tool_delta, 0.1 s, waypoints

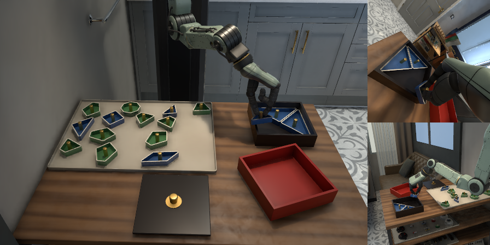R 259 603 828, 0 94 -34, 99 -5 -16, 1, tips 20 41 148, 22 69 149, 9 54 76, -13 52 68. Camera 707, 0 62 79, 100 0 0

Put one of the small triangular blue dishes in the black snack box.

R497529499500499504499t501506498i501494498m500499500r500500500
